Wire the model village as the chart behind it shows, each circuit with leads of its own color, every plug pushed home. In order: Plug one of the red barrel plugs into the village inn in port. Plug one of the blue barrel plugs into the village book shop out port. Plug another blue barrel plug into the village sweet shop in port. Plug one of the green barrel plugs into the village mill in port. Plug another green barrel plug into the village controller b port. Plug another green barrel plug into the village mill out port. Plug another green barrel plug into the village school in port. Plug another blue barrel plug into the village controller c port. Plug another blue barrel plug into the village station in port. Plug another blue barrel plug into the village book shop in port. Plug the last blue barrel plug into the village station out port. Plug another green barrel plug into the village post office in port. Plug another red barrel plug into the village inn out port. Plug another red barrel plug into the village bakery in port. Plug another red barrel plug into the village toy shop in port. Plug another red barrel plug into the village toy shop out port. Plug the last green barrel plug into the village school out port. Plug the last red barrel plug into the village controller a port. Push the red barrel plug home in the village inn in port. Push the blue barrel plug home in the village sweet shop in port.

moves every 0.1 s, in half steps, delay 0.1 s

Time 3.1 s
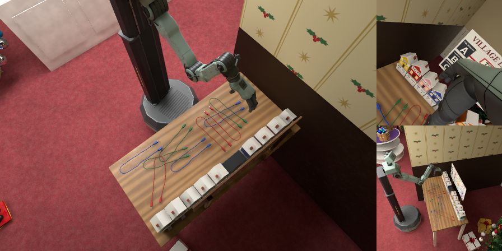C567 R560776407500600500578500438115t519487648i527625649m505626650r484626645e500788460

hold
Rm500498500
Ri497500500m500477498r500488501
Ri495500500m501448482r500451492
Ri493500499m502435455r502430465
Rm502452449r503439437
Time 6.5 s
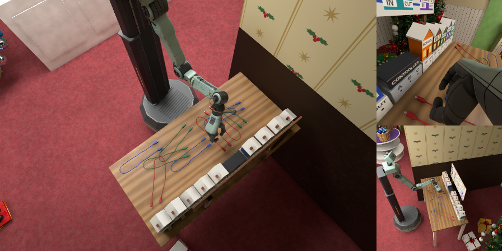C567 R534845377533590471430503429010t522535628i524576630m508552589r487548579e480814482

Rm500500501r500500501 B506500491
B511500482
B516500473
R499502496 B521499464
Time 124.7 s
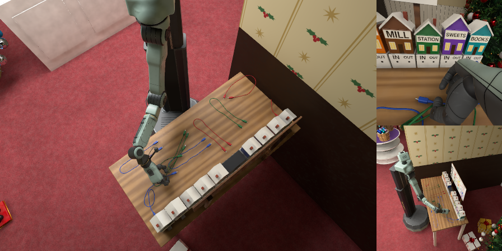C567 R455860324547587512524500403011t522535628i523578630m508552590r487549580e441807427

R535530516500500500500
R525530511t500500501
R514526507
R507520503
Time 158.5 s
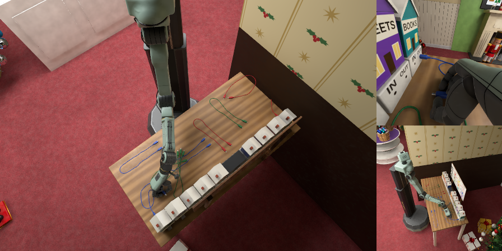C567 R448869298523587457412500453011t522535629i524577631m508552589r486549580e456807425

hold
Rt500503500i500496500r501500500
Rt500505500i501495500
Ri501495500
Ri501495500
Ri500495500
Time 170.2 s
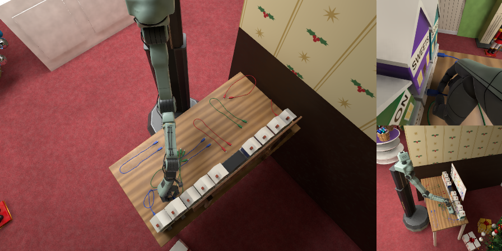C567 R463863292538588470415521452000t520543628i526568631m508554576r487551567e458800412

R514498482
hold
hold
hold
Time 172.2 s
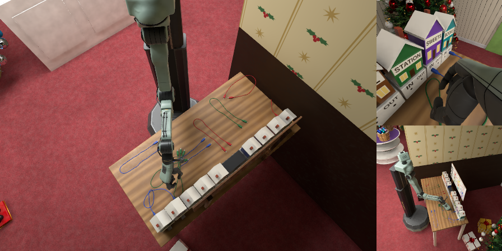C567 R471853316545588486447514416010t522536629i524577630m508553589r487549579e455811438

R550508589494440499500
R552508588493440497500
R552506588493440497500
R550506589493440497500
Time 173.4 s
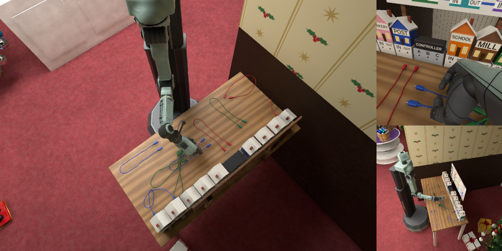C567 R500856369539588527558499418011t522536629i524577631m508553589r487549580e454815461

hold
hold
R506506507
R512512516
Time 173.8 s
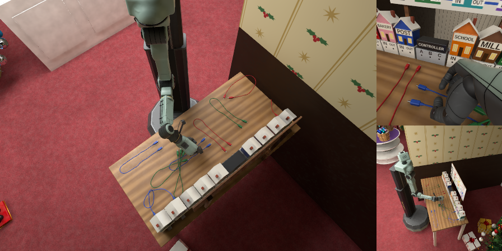C567 R501857370539588528559500419011t522536629i524577631m508553589r487549580e454815461

R521520528
R527528537
R528530539
R525530535
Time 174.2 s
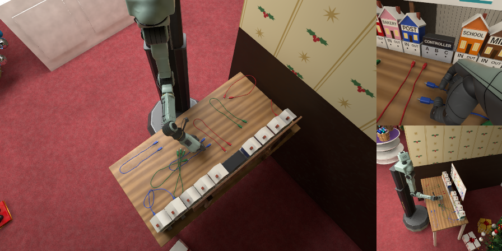C567 R506862376539588528559500419011t522536629i524577631m508553589r487549580e453815466

R518528523500500498500
R511526512
R505520505
R503512503
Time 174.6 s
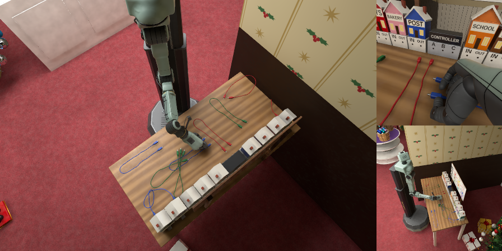C567 R509868380540587528559499419010t522536629i524577630m508553589r487549580e453815471

R501512504
Ri499500501
R501510504
hold
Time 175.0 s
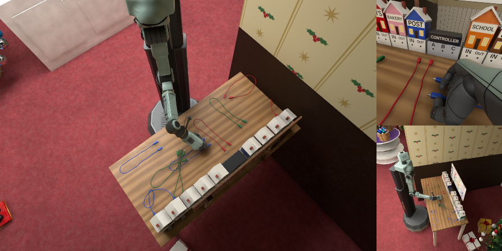C567 R509868380541587527559498419010t522536629i524577630m508553589r487549580e453815471

Rt500501500i499500501
Rt500505500i500496501
hold
R501512504505500503500i500496500
R500510502i500496501
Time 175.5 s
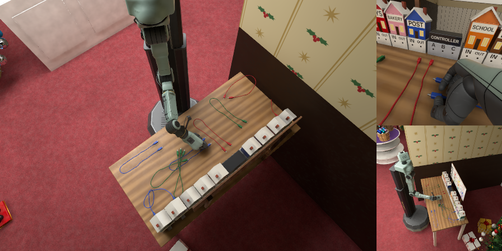C567 R509868380541587527559497419005t522539629i524573630m508553589r487549580e453815472

Ri500497501
Rt500502500i499502501
Rt501504497i501497498m500500499r500500499
Rt502511494i502492495m500500496r500500496
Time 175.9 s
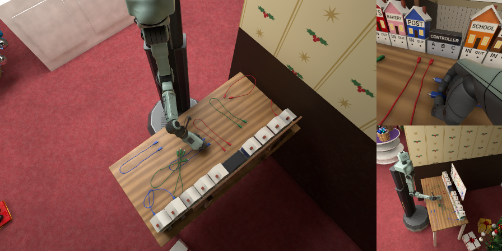C567 R509868380540587527559498419001t522540629i525568630m508553589r487549580e453815472

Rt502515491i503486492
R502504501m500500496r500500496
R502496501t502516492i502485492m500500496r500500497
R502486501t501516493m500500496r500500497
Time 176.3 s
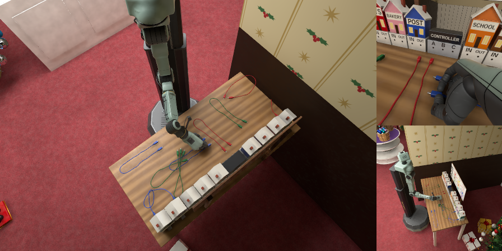C567 R509869381540587528559499419000t523541627i527568629m508553585r487549576e453815471

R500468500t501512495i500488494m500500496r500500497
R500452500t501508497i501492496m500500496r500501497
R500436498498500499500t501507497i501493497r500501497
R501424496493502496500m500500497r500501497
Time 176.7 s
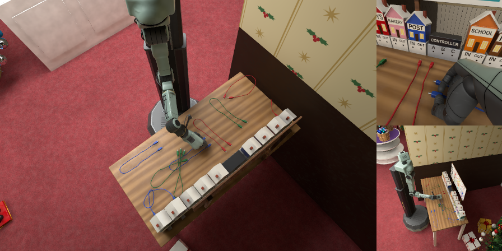C567 R509862381540587528559500419000t522541628i524568630m508553580r487549572e453815472

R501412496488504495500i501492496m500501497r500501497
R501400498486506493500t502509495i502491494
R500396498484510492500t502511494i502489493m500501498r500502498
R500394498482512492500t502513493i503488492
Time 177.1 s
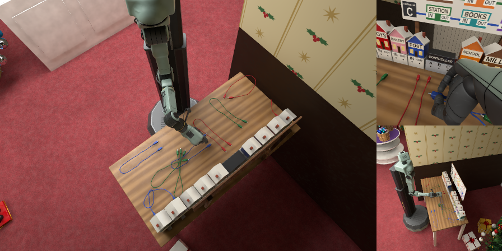C567 R510843380543588519556491418000t522541628i524568631m508554576r487551568e452815474

R501392498482512494500t502515493i503486492
R501392498482514492500t502516492i503485490
R503396495485516487500
R503398493491518480500t502517492i501483490
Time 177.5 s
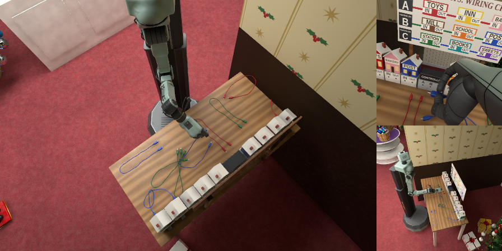C567 R510819378549587502546476415000t523542628i527568631m508554576r487552567e452814477

R502400489498518467500
R501404485504516456500
R501408485510512446500
R499408486514510439500
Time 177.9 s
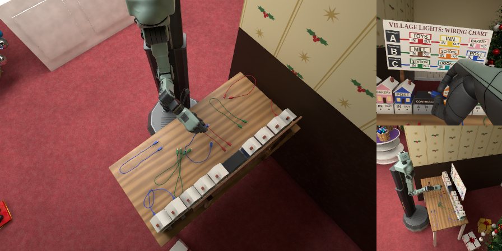C567 R511796376567574492527465410000t522541629i524568631m508554575r487552567e452815477

R497406488516508439500
R498406490517504441500
R498404492513500443500
R498404490512498446500
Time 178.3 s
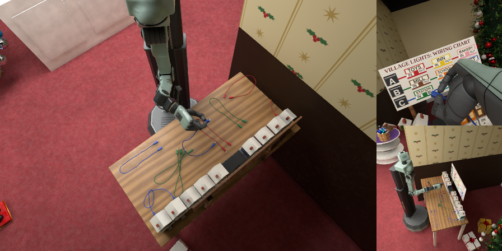C567 R512770374594533495505469405000t522541629i524568631m508554575r487552567e453815473

R498402490511496450500
R500402490507492453500
R502400489504492458500
R504400489503492460500
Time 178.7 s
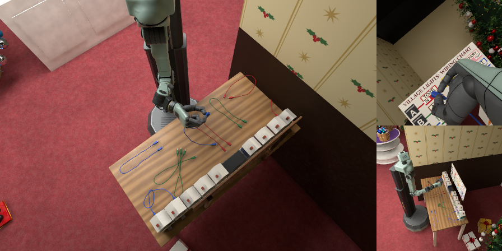C567 R512750372600501499500475403000t522541629i524568631m508554575r487552567e453815467

R504400489500490463500
R504400489498492466500
R504400489498494467500
R504400491497496468500
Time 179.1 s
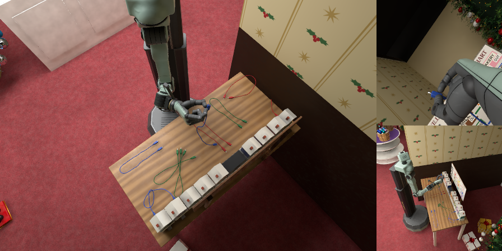C567 R512723370595471507500475403000t522541629i524568631m508554575r487552567e455814451

R504398491492502467500i504483488
R503398493490508465500
R501402498484516467500
R500404500480524468500
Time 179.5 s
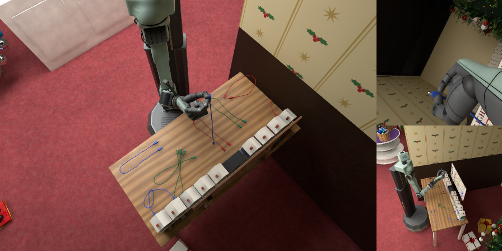C567 R513702368587452508493471405000t522541629i524568631m508554575r487552567e458812441

R499416504478530474500
R500428508477532481500
R498442509478530487500
R498458509484522492500
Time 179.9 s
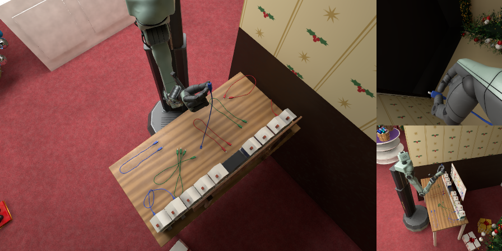C567 R512682369578437501468458415000t522541629i524568631m508554575r487552567e466809432

R499474504491514496500
Rt502516491i503484489
R498498500500502498500t502512494i503487492
Rt501508496i501491494m500500499
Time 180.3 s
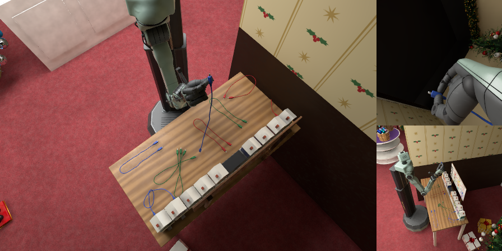C567 R512676370575434498457453423000t522542629i526568631m508554575r487552567e469807428

hold
Rt501508497
Rm500500501
hold
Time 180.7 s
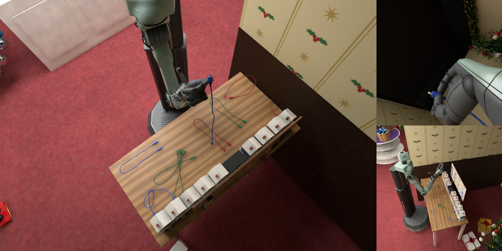C567 R512676370575434498456453423001t522541629i525567630m508554575r487552567e469807428

hold
hold
Rt500510495i501494498
hold
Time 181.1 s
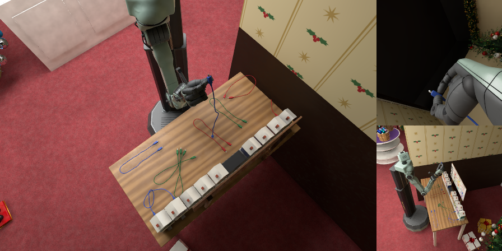C567 R512676370575434498456453423001t523540631i525565628m508554576r487552567e469807428

hold
hold
hold
Rt501511493
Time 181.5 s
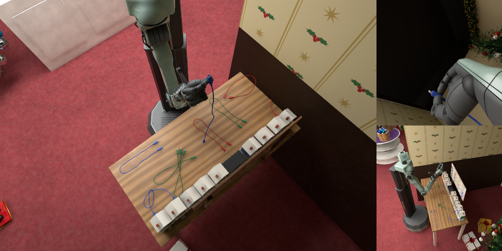C567 R512676370575434498456453423001t523540631i525565628m508554576r487552567e469807428

hold
hold
hold
hold
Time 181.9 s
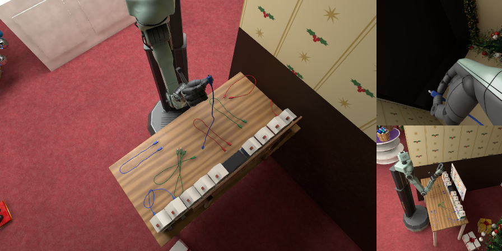C567 R512676370575434498456453423001t523540631i525565628m508554576r487552567e469807428

hold
Ri500496499
hold
hold
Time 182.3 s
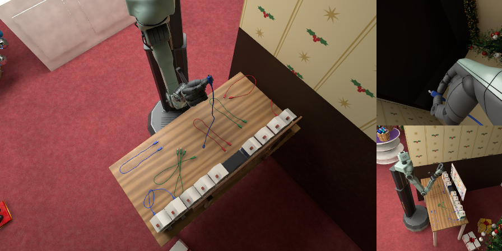C567 R512676370575434498456453423001t523540631i525565629m508554576r487552567e469807428

hold
hold
hold
Rt500509495i501492496
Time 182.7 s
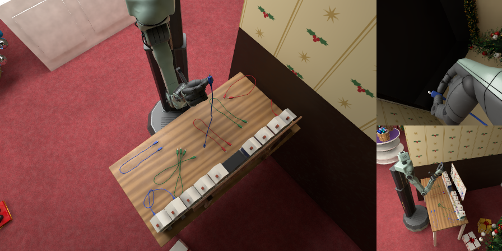C567 R512676370575434498456453423001t523541630i524567631m508554576r487552567e469807428

hold
hold
R493504496
R483508490
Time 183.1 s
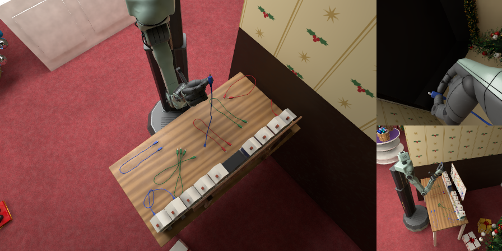C567 R512676370575434498456453423001t522541629i524568631m508554576r487552567e469807428

R467514483500502502500
R454520480499504502500
R445524476499508502500
R440526473501510504500
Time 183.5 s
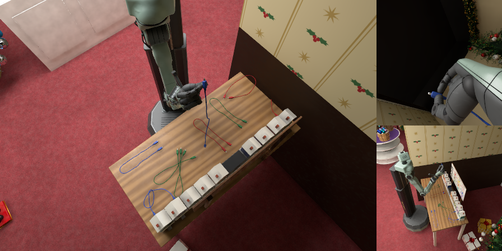C567 R505679367576435497456452424000t522541629i524568631m508554576r487552567e465808430

R440528473501510506500
R440528473499514506500
R441526475499518506500
R441526475500520508500t501509495i502491494
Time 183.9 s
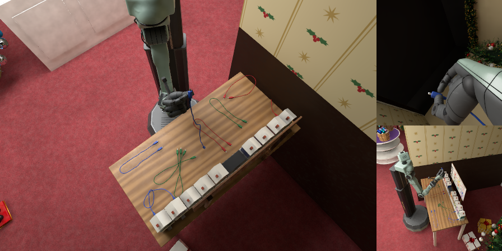C567 R492685360578438490451450428000t522541629i524568631m508554576r487552567e458810433

R443526474502522510500t502509496i502492495
R443526474503524512500
R441524477503526514500t502511495i502490494
R441526477503530514500t501510495i501491495
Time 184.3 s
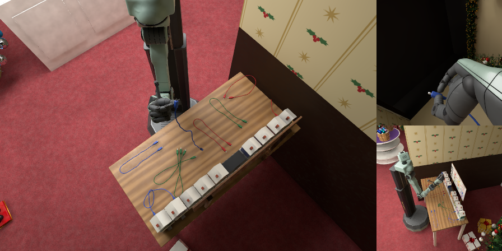C567 R479691354580445476444447436001t522541629i525567631m508554576r487552567e453811436

R441526477504534516500t501509496i501492496
R443526476506536517500t501511495i502491495
R445524478506538517500t501513494i502489494
R445524478506542517500t502515492i503488492
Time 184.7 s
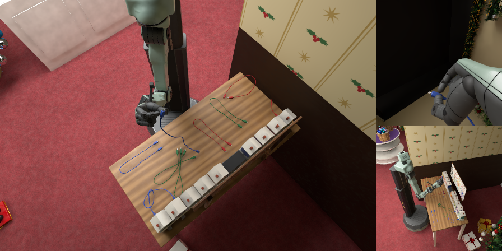C567 R465698348577456455437441449001t522541630i525567630m508554576r487552567e449811439

R445524478508544519500t502516491i503486491
R448522479513546520500t502518490i502485491
R452520480512544518500t502519489i501485491
R457520483512542516500
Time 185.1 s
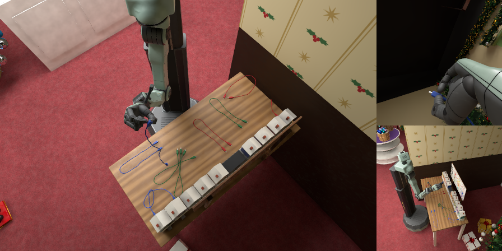C567 R453704342563470429432434467001t521540631i525566629m508554576r487552567e448812441

R459526483516540515500t503521487i502489495
R456540480522540513500t503519488i501494501
R453560476527536512500i501493500
R454578478535528508500t502519489i501491498
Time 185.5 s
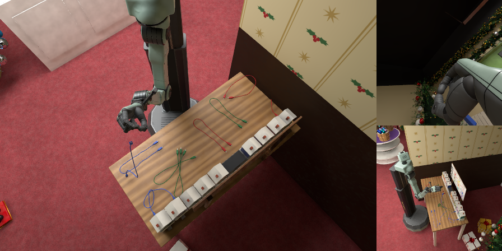C567 R442711337541487410432430480000t523544630i526559624m508554576r487552567e448812443

R470558487526516504500t502519489i502490496
R491520496i502489495
Rt503519489i502488494
R500500500 B500500500
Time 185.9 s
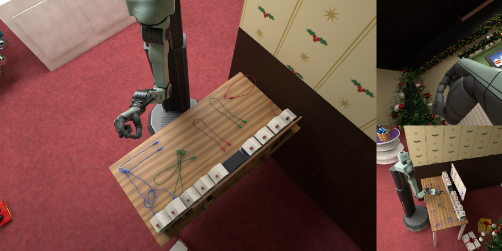C567 R434723334528504404432430477000t522546629i526560628m508554576r487552567e449813446

Rt502513492i502492495m500501497r499501498
R500500500t501507496i501497499r499501497
Rt500503498i500501501m500501497
Rt500501498i500503501m500500501r500500501
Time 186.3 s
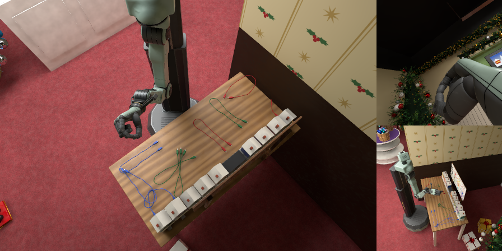C567 R434723334528504404432430477000t522547629i526560629m508555573r486552565e449813446

Rm500498505r501499504
Rt501500498i500503501m500498506r501498505
Rt500495499i499508501m500498508r500497507
Rt500488502i498514501m500498509r500498509
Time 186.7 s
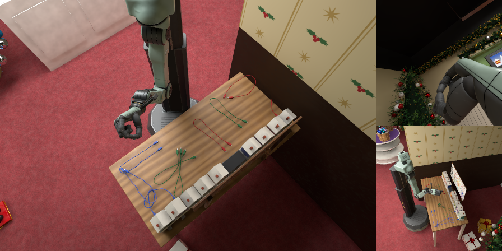C567 R435723334528504404432430477000t522547628i526563629m508553577r487551568e449813446

Rt500488501i498514501m500499509r500498510
Rm500500507
Rt500497499i499503500m500501504
hold
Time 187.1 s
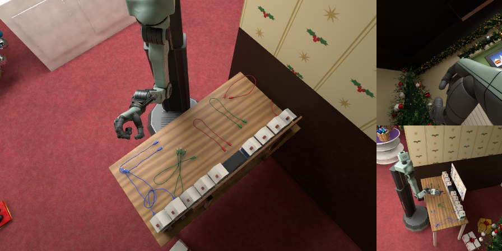C567 R435723334528504404432430477012t522534629i524579631m508552588r487548580e449813446

Rt500501500i500499500
hold
Ri500499500
Ri500499500
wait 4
R499498502
hold
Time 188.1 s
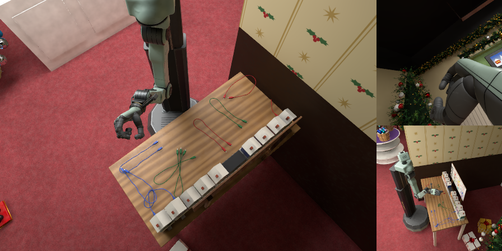C567 R435723334528504404432430477011t522535629i523577631m508552589r487548580e449813446

hold
hold
R500496498
R500484500e500484500
R500468500e501466504
